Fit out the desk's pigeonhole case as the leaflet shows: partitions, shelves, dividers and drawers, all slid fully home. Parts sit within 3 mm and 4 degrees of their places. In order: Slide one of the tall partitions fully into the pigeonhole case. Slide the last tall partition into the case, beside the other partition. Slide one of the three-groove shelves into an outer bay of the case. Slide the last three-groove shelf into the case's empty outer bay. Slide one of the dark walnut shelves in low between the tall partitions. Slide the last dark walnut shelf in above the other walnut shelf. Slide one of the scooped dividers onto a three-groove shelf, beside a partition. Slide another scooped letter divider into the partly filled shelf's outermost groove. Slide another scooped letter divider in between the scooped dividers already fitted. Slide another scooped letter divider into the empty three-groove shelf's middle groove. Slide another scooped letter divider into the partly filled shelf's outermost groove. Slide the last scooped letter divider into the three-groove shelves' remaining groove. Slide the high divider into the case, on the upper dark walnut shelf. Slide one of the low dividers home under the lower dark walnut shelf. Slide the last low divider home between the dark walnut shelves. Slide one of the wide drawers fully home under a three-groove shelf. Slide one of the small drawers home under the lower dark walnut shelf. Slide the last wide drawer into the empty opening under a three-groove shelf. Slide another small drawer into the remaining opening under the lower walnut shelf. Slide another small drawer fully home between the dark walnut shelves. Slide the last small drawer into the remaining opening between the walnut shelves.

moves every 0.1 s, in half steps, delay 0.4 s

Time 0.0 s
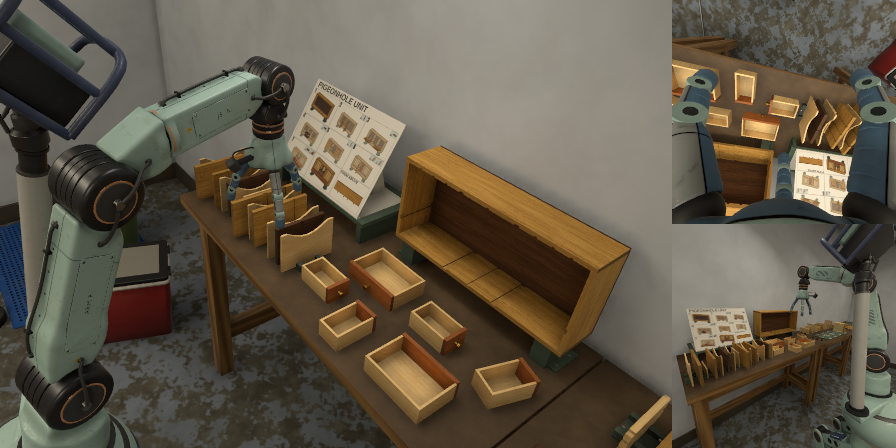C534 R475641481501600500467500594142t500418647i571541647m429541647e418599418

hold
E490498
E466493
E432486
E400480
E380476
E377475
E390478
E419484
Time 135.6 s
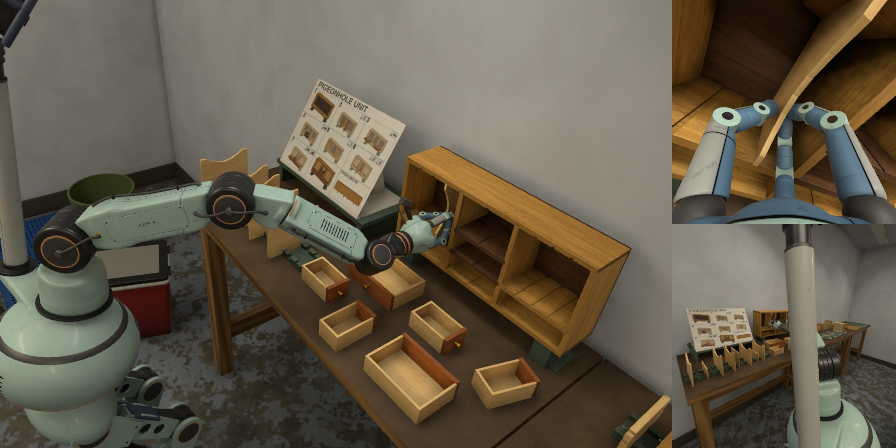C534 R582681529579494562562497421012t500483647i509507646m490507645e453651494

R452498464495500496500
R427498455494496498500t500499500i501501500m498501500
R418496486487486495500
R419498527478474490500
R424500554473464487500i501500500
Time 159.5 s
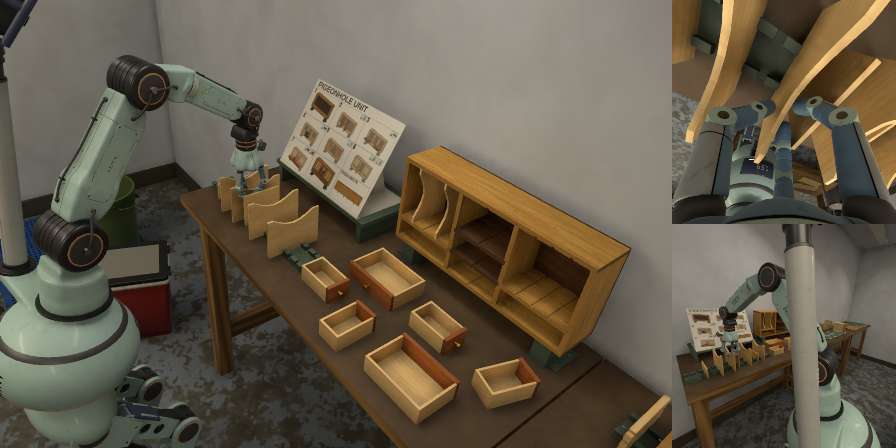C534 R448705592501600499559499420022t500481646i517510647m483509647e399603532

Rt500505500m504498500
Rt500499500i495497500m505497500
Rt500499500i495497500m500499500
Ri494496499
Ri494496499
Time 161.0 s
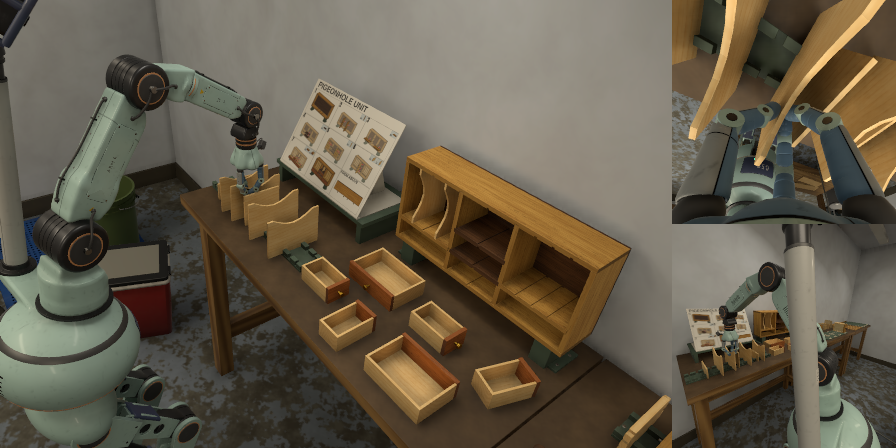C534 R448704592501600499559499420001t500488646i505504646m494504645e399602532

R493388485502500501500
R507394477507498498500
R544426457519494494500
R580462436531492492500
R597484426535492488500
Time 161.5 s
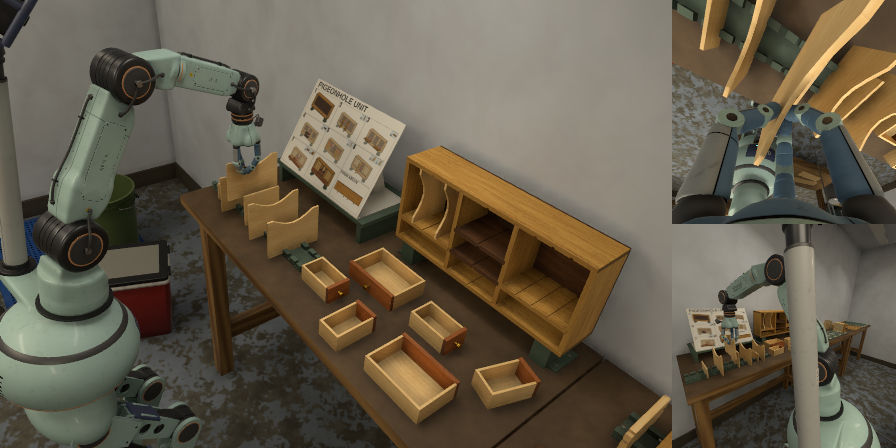C534 R446682590501600500559499420001t500488646i505504646m494504645e394597526

R600488423535492481500
R594492427533494481500
R589494429532496478500
R587498430530496477500
R584500431528498477500
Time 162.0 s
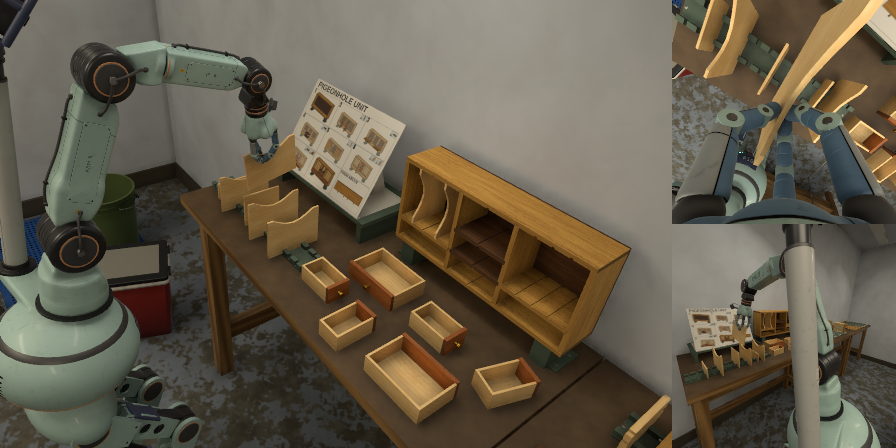C534 R464668575508597524565513425001t500488646i505504646m494504645e389591513

R580504436526500476500
R579506438527500474500
R575510439525502473500
R573512438523504473500
R568518440523504473500
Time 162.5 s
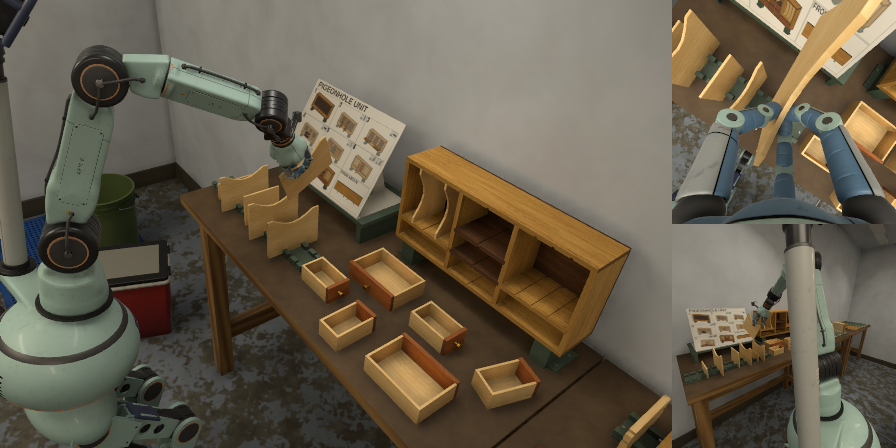C534 R488666557525582551571521433001t500488646i505504646m494504645e391590506

R568522440523504473500
R571526437523506468500
R571528437524508466500
R572530435525512462500
R572530435524514460500
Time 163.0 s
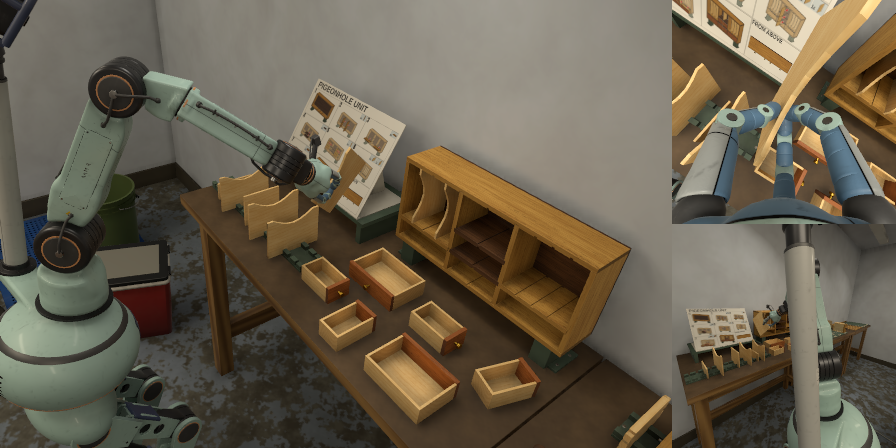C534 R509669540543560567575518436001t500488646i505504646m494504645e402593501

R570532439525516458500
R568530445523516457500
R563530453519518460500
R557526468517516468500
R549516495510510478500
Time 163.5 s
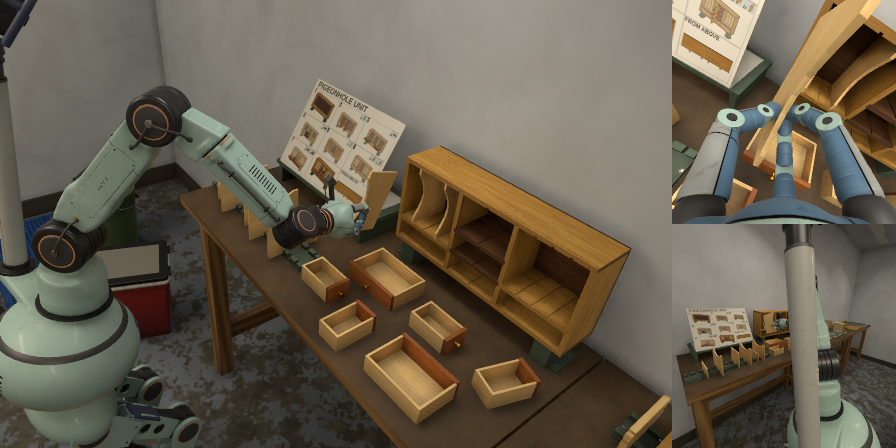C534 R529676522564526572573508432001t500488646i505504646m494504645e421604494

R540504518
R523500517501502498500
hold
hold
hold
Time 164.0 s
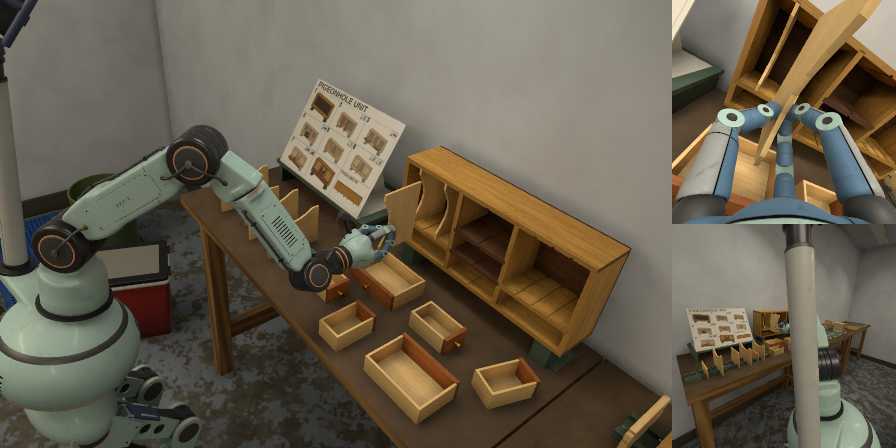C534 R545682514576496565565498424001t500488646i505504646m494504645e438622489

R504498506500502500500
R509498510
R510498512500504500500
R509498510
R509496510501504498500
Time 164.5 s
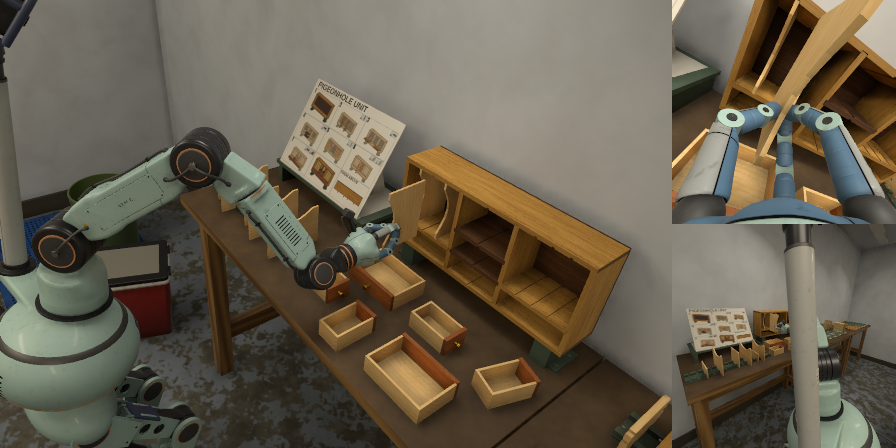C534 R547682516576495565565498424001t500488646i505504646m494504645e439623490

R510498508
R506500507500502500500
R505500504
hold
hold
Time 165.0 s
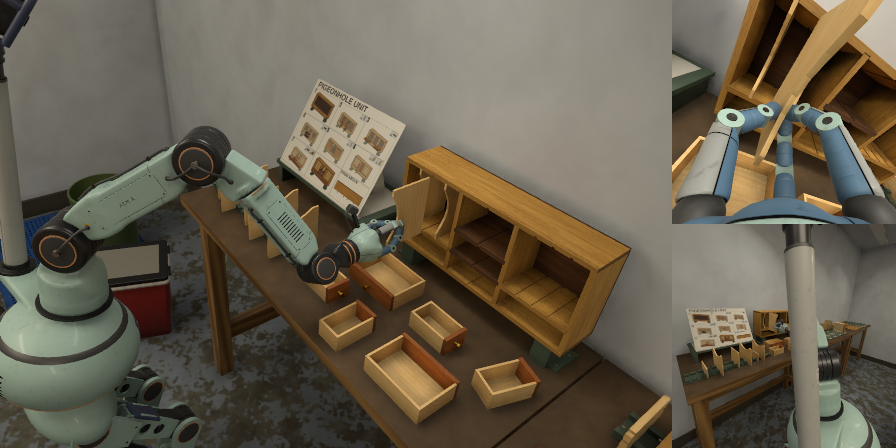C534 R550681519578495562562498422001t500488646i505504646m494504645e440624492

hold
R502498501
hold
R507500505
R512500509
R514500509
R512500509
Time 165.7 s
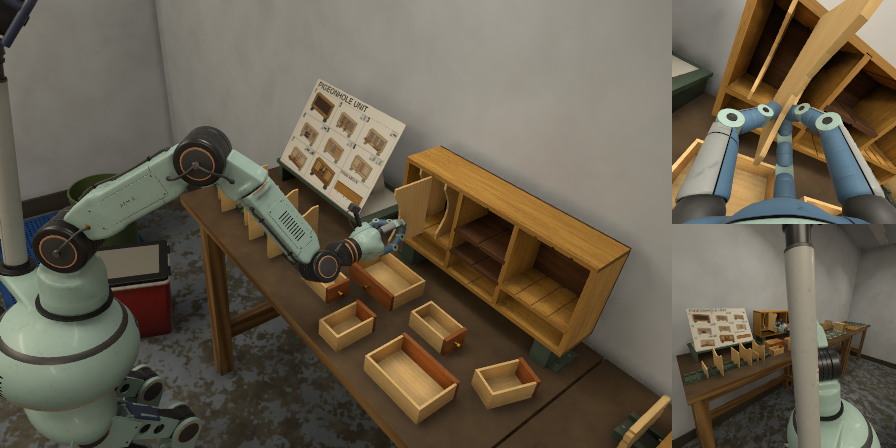C534 R551681519579495562562498421001t500488646i505504646m494504645e440624493

hold
hold
hold
R517500513
R535500526
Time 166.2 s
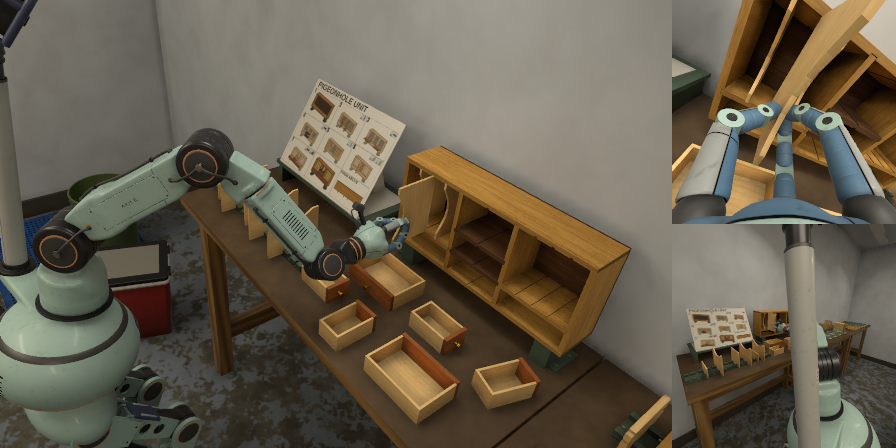C534 R554681521579495562562498421001t500488646i505504646m494504645e441626493

R544500532
R545498532
R547500535
R547500535
R544500532
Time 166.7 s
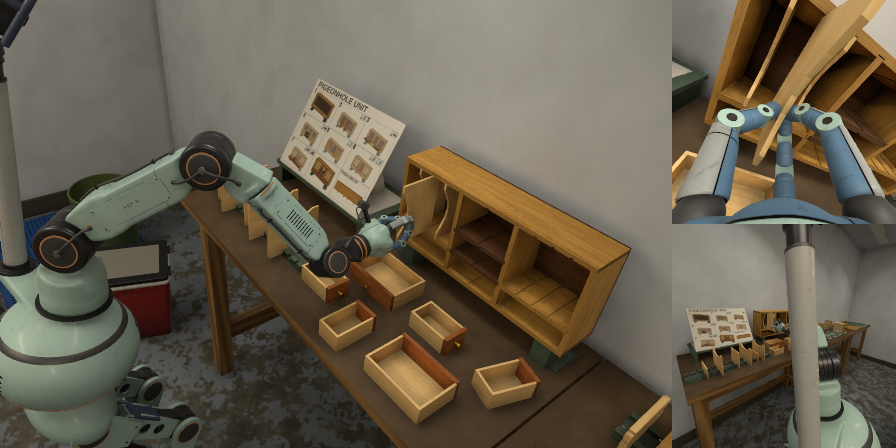C534 R558681524578495562562498421001t500488646i505504646m494504645e442628495

R538500529
R530500522
R520500514
R515500510
R514500509
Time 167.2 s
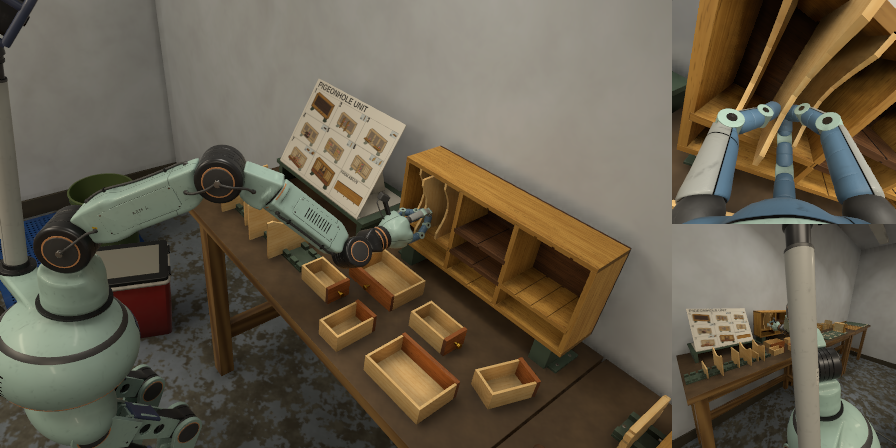C534 R571681534578495562562498422001t500488646i505504646m494504645e447638498

R508500507
hold
hold
R501500503
R499500502t500513493i485490489m515491490
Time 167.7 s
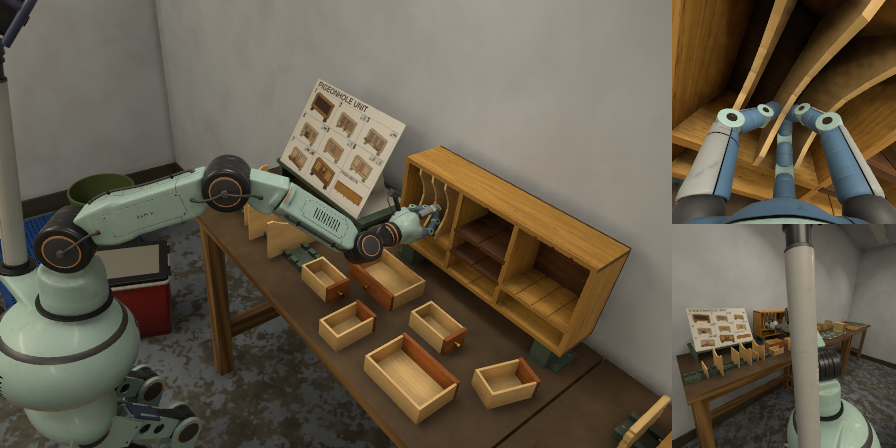C534 R577681538578495562562498421001t500488646i505504645m494504645e450644499

Rt500505498i495496497m505497497
Rt500499500i501500500m499500500
Rt500497500i503501500m497501500
Rt500495500i504502500m496502500
Rt500494500i508504500m493503500
Rt500496500i510504500m492503501
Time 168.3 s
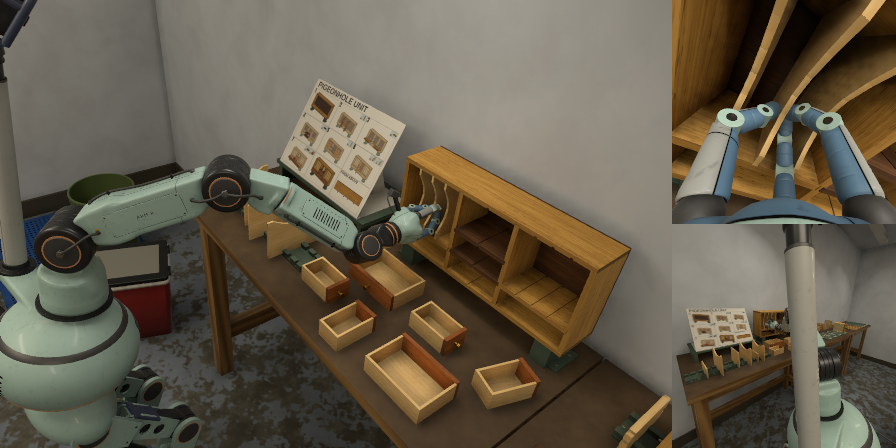C534 R576681538579495562562498421003t500487647i505505646m494505645e450644500

Rt500499500m494502501
R497500497t500501500i503501501m497501501
R482498485502500501500
R462496471t500499500i501500500m499501500
R434498460499498502500t500499500i501500500
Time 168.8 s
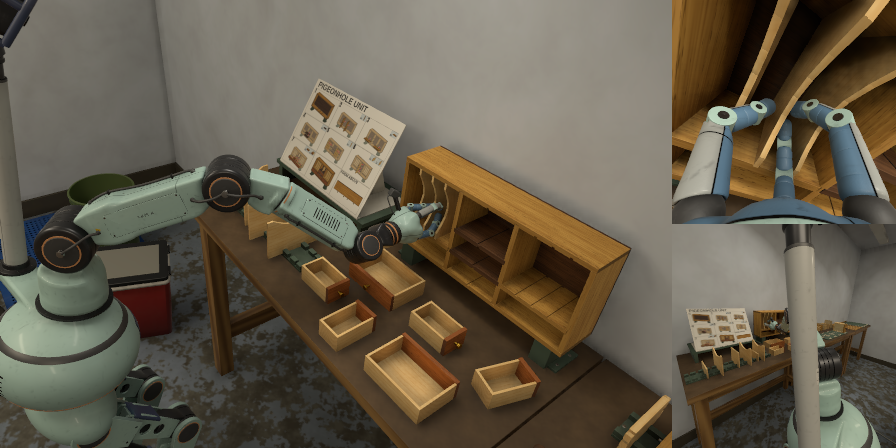C534 R576681538579495562562498421019t500481647i514509646m486508646e450644500

R415498459494492498500
R420498491482480491500
R432502527473470487500
R438504545469466486500
R437504549470464484500
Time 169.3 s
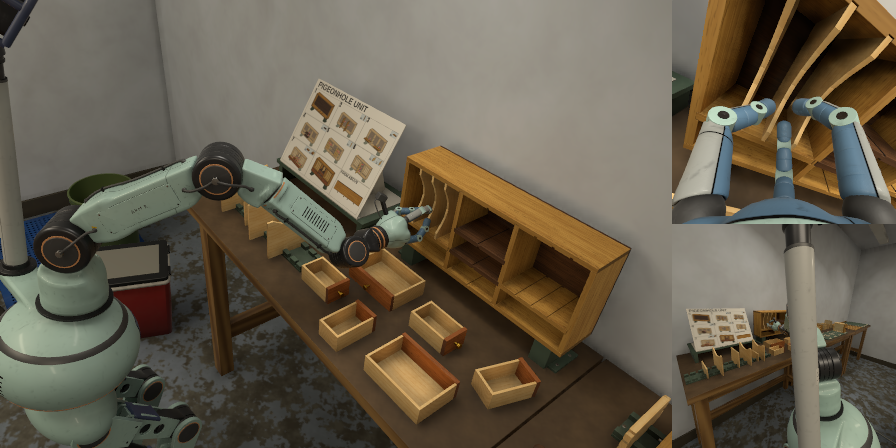C534 R565680531578495562562498422022t500481647i517510646m484510646e446635498

R435502548470462484500
R435502548469462486500
R434502550470460484500
R434504550470460484500
R435502546470462484500
